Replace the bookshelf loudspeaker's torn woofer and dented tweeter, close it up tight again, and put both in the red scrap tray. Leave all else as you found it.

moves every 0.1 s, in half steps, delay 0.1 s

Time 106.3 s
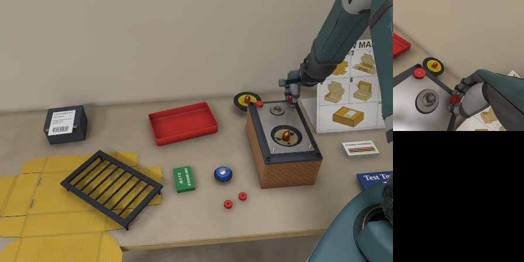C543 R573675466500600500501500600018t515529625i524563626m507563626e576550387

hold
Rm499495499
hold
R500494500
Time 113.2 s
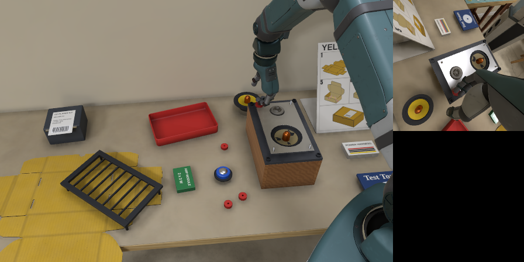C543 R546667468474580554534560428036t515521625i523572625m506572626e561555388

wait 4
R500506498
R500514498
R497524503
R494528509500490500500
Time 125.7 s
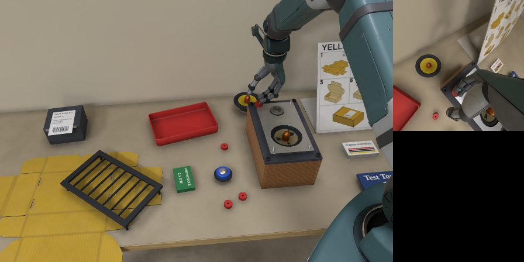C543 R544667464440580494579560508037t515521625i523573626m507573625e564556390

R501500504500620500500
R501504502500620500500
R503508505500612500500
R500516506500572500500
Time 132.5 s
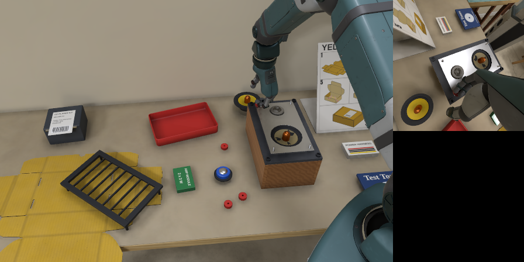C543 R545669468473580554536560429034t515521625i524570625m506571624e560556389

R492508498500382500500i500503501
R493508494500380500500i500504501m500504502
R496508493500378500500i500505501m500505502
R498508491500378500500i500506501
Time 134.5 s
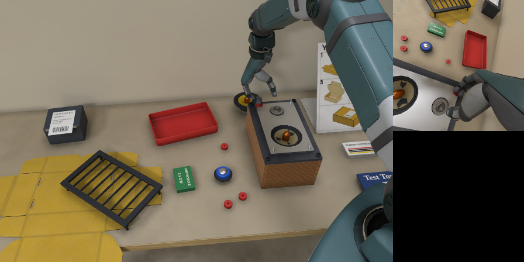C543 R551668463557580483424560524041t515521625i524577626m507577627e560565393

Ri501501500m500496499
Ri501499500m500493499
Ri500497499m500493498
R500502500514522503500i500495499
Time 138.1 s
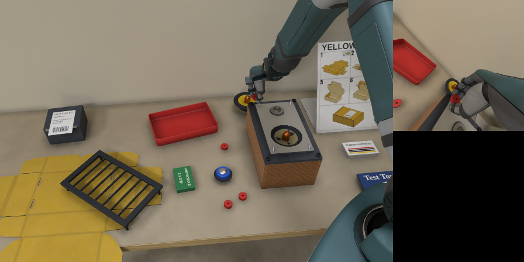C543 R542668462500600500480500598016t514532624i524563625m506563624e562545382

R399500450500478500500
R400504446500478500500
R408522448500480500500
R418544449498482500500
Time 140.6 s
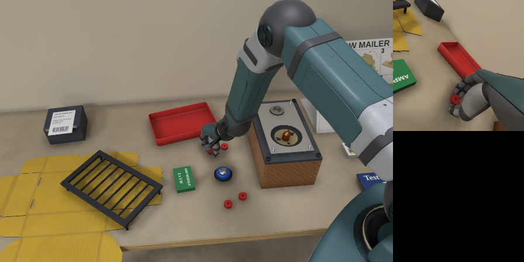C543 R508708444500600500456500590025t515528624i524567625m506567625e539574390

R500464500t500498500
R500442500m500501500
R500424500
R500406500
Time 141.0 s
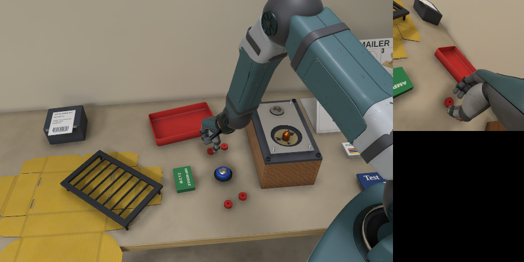C543 R508699444500600500456500590029t515525624i524569626m506568625e540568388

R500396500
R500394500m500501501
R500406500
R500428500
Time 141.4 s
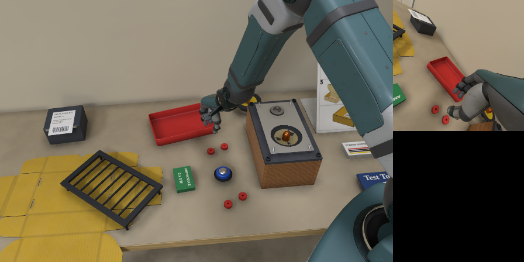C543 R509678444500600500456500590029t515525624i524569626m506569625e544551380

R500454500
R500480502
R500494502
hold
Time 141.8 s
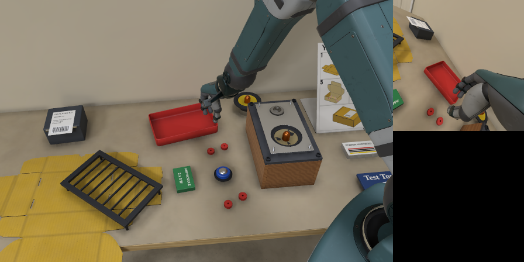C543 R509669444500600500456500590030t515525624i524569626m506569626e546544376

R500500500
hold
Rt500493502i499508502m499493495
Rt500481502i496521502m499479480
Rt500470500i495530499m499476463
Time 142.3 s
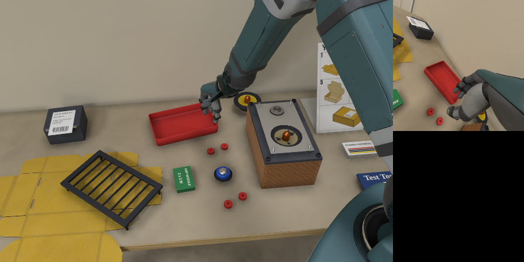C543 R509669444500600500456500590034t515521625i524574627m506564622e547544376

Rt501471497i495527496m500485462
Ri495516496m501495471
Ri496507498m501498488
Rt500496499m501499494
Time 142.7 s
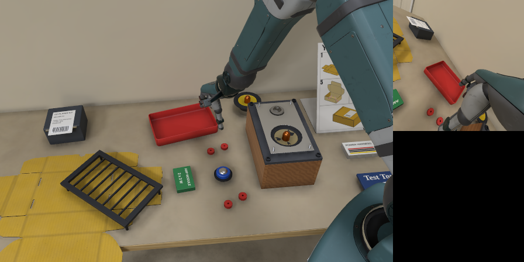C543 R509669444500600500456500590069t515490623i517604624m506544579e547544376

Rm500500497
R500496500t499514502i499493502m500501497
R500482500t500518502i500488502
R508472500500502500500i500487501
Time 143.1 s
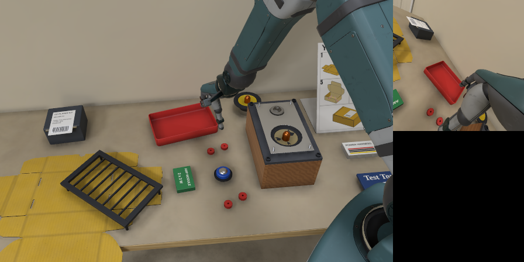C543 R509669444500600500456500590068t515491623i515603625m506544575e547544375

R529472499502506500500t500511500
R557480496502510500500t500511500
R586490493502516500500t500513500i500495499
R604500489502520500500t500511500i500491500
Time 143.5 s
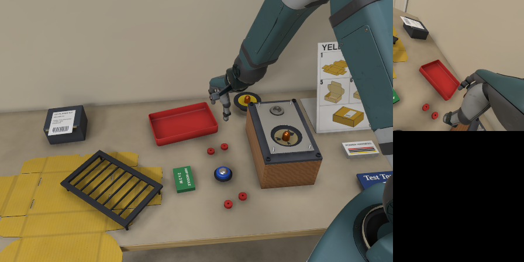C543 R517663443500600501461499592041t515511625i515589626m506544574e551539373

R609504484502522500500t500509500i500490500
R611506478502522500500t500502500i500490500
R610506474502522500500t500502500i500489500
R609506469502522500500t500502500i500494500
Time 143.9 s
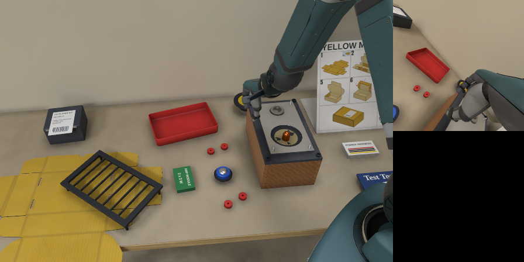C543 R537664440498600502474497596026t515521625i515579626m506544574e560535372

R606510464502522500500t500501499i500497499
R595516464502520500500t500507499i500494499m500500499
R566524473502514499500t500501500i500498500m500499500
R539526485502508499500m500500501
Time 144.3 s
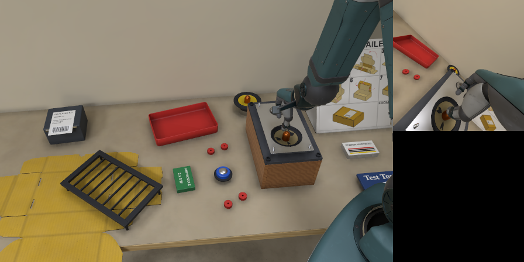C543 R559667432498600505491495599018t515524624i516570625m506544574e569533371

R516518496m500500501
R506506500
hold
hold
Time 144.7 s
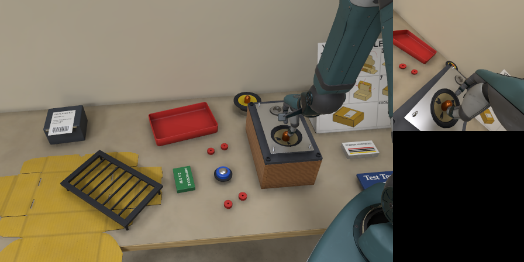C543 R563670430499600506493494600019t515523625i516570626m506543574e571535374

R500500500
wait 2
R500512500
R498524500
R498532501
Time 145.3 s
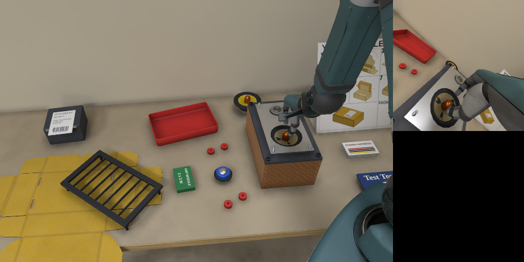C543 R563671430499600506493494600019t515523625i516570626m506543574e571535374

R500532502
R500526500
R500518498
hold
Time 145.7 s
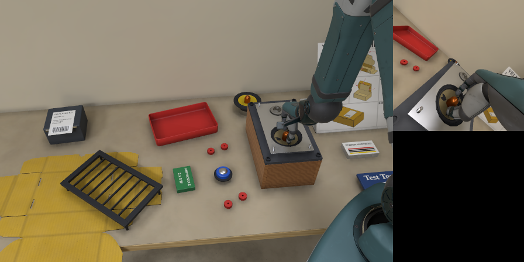C543 R563677430499600505493495600019t515523625i516570626m506543574e571540379

hold
Rt500506500i499494500
hold
R500504500500500500500i500494500
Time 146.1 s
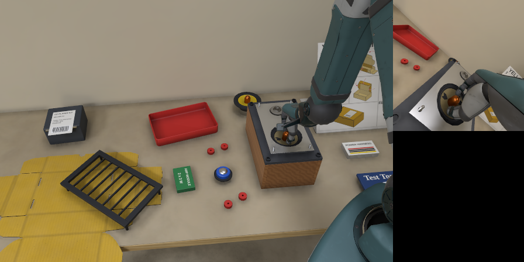C543 R563678430499600505493495600019t515523624i516570626m506543574e571541380

R500504502t500506500i501493500
Ri501493500
Rt500506499i500499499
Rt501507498i501492498m500500499
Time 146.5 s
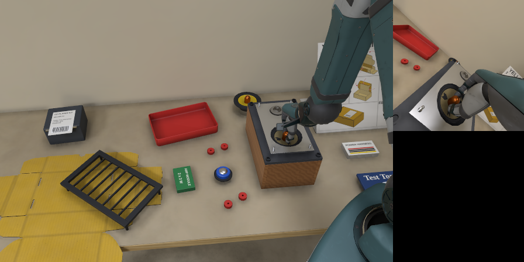C543 R562678430499600505493495600010t515528625i515563626m506543575e571541380

Rt502519494i503480493m500500497
Rt503529488i505469486
Rt504532486i506467484m500500497
Rm500500497
Rm500500497
Rm500500497
R500502500m500500497
hold
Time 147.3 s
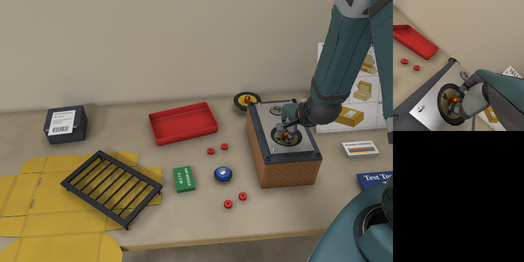C543 R562678430499600505493495600007t515531624i516561626m506544568e571541380

Rm500500497
R500498502502500500500
R500496502504500501500m500500497
R500492502504500499500
R500490500506500500500
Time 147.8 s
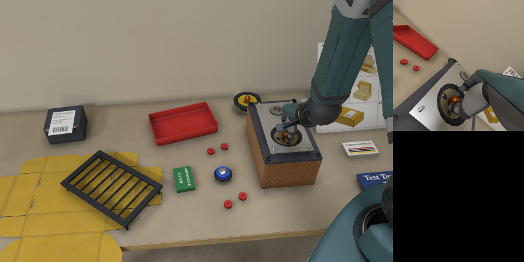C543 R562678431499600507493493600007t515531624i516561626m506544565e570541380

R500488500508500500500m500501499
R500486502506500501500
R499486504506500501500
R501486504
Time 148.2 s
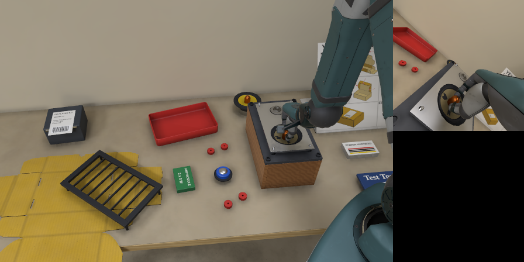C543 R562677431498599510493490599007t515531624i516561626m506545563e570541380

R500488506
R500488506
R499488506
R500488506504500501500
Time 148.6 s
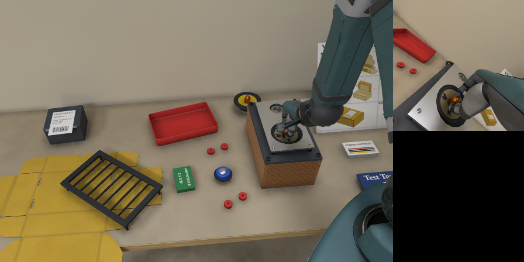C543 R562675431498599512493488599007t515531624i516561626m506545563e571540379

R501490504
R499492504
R500492502504500501500
R500492500506500500500
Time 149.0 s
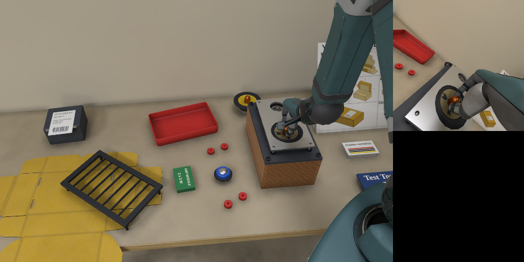C543 R562674432498599513493487599007t515531624i516561626m506545563e571539378

R500490500506500500500
R500490498
R500488498504500501500
R500488498
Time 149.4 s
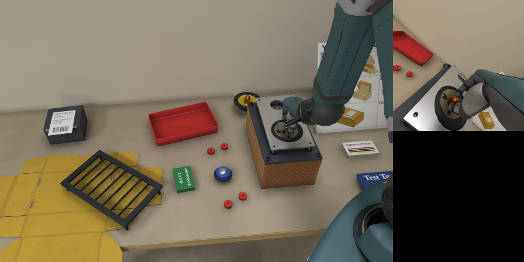C543 R562673432498599516493484598007t515531624i516561626m506545563e571539378

R500488498
R500490498
R500492498
R499488496
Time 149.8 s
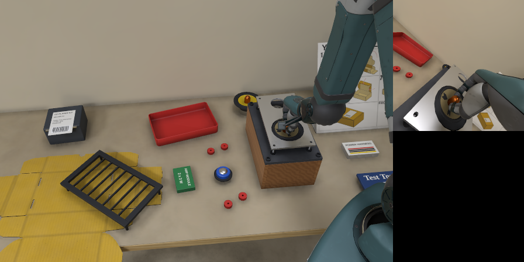C543 R562671432498599517493483598007t515531624i516561626m506545563e571538377

R500490494502500500500
R502494492
R502498492
R501496494
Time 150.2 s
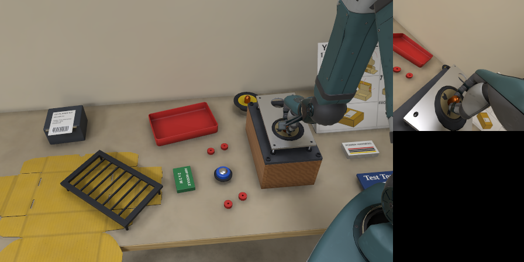C543 R562670431498599517493483598007t515531624i516561626m506545563e571537376

R500496494
R499498496
R500504498
R500508500500500500500
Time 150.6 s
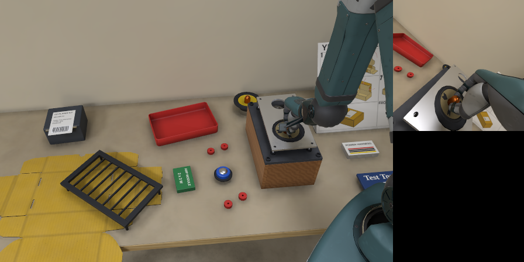C543 R562671430498599517493483598007t515531624i516561626m506545563e571537376

R500510500496500499500
R500510500494500499500
R500510502490500500500
R500512502488500499500
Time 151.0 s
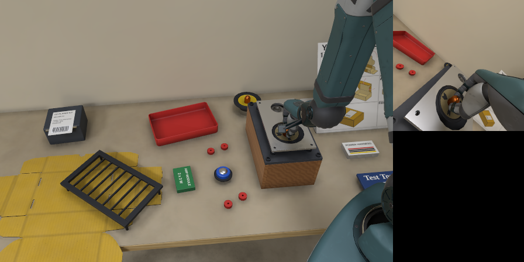C543 R562674430498599514493486599007t515531624i516561626m506545563e571539378

R500514502488500499500
R500514502490500500500
R500510502496500499500
R500506500
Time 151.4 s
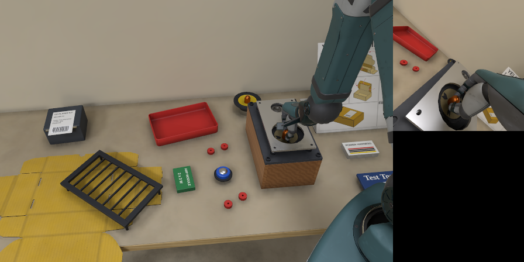C543 R562677431499600506493494600007t515531624i516561626m506545563e571540379

hold
hold
R500502500498500500500t502516495i502483494
Rt500499500i500499500
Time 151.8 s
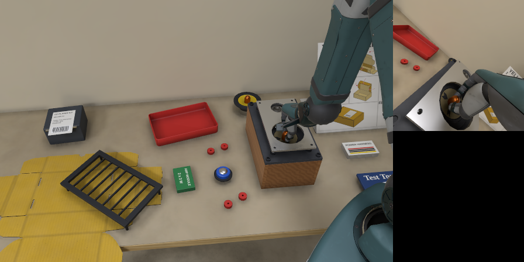C543 R562678431499600506493494600007t515531624i516561626m506545563e570541380

Rt500498500i500502500
Rt500496500i500504500
Rt500494500i500507500m500500502
Ri500506499m500500504
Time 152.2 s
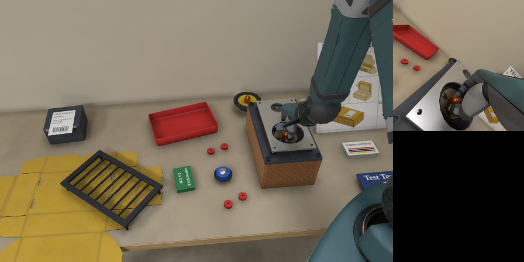C543 R562678431499600505493495600011t515528624i516564626m506545563e570541380

Rt500495500i500503499m500499504
Rm500498508
R500494498i499501500m500499507
R500480498t500497501m500500502
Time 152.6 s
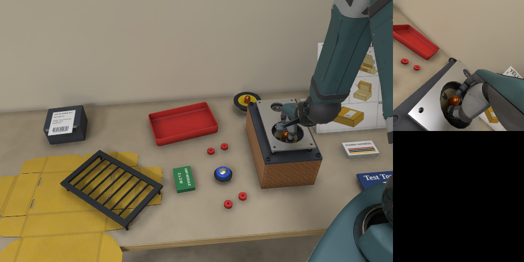C543 R562678431499600505493495600017t515524624i516568625m506544568e570541380

R501468504t500501501m500500502
R500462508t500502500i500499500m500500502
R497464528t500503500
R494470558
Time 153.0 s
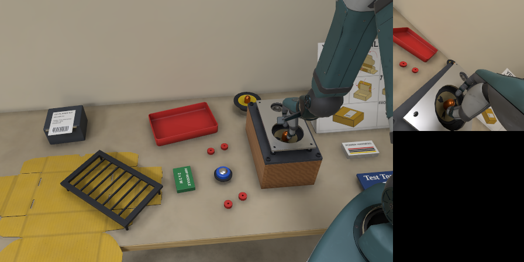C543 R562673431499600505493495600018t515523625i515569625m507543572e571537376

R493480570t500490500i500510500
R496494559i500511500
R497500536
Ri500503500
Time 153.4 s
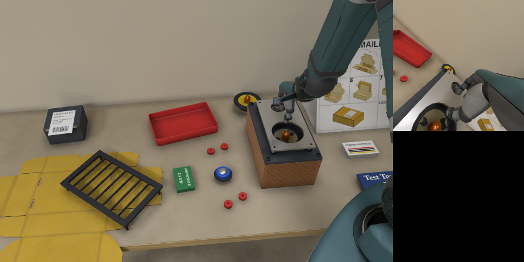C543 R561668443499600504493496600027t515518625i515576625m507543574e571537376

R500500502
hold
hold
hold
hold
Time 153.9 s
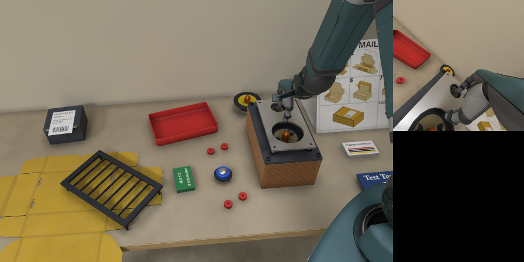C543 R561668445499600505493495600032t515514624i515579625m507543574e571538377

hold
R500514500
R500526502
R500528502
R500520500
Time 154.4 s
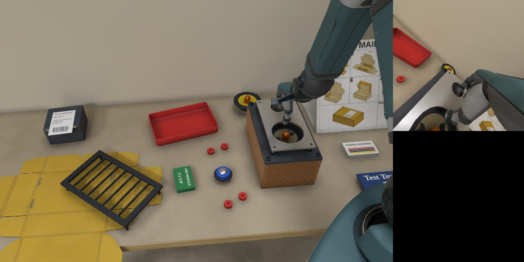C543 R561672446499600505493495600032t515514624i515579625m507543574e571540378

R500510498
hold
hold
Rt500506500i500495500
hold
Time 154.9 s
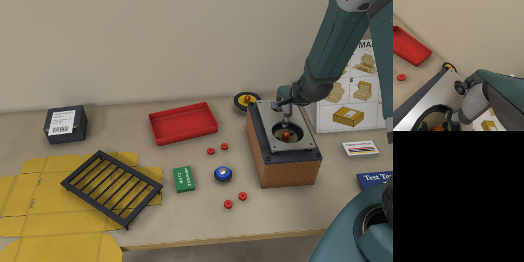C543 R561674445499600505493495600032t515514624i515579625m507543574e570542380

Rt500506500i500495500
Rt500505500i500495500
Rt500499500i500495500
Rt500503499i500497499
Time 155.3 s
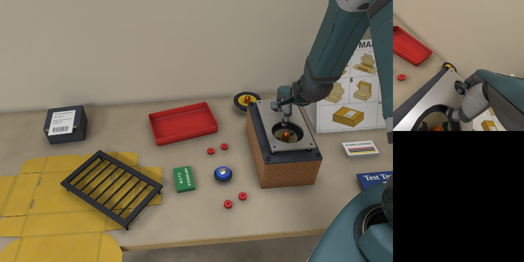C543 R561674445499600505493495600024t515519625i515573626m507543574e570541380

Rt501512498i502489498m500500498
Rt502521495i503482495m500500497
Rt502523495i503480495m500500497
Rt502523494i502479494m500500497
Rm500500497
Rm500500497
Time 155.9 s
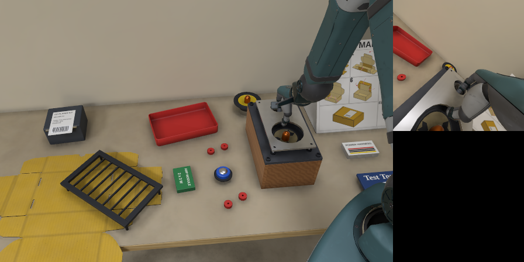C543 R561674445499600505493495600021t515522624i516572625m507543570e571542380

Rm500500497
R500496500
R498484501m500500497
R491470502500498500500
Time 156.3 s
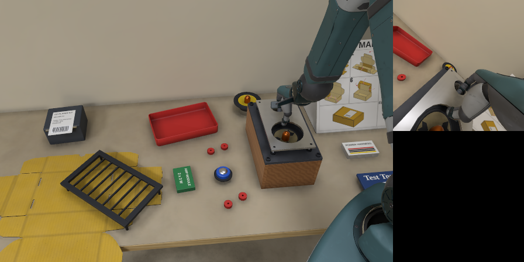C543 R561673445499600505493495600021t515522624i515572625m507543567e570541380

R465468508500494500500
R436472515500488500500m500501498
R411484519500482500500
R397492518500480500500
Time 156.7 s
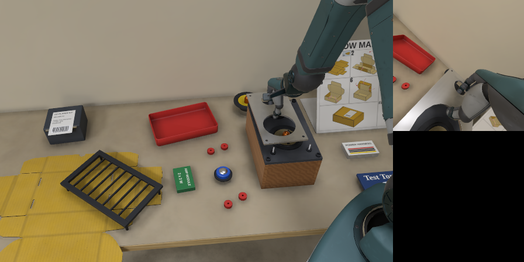C543 R552668448498600505486495599022t515522624i515572625m507544564e568538377

R390496512500478500500
R389498507500478500500
R388498503500480502500
R387498499500480502500
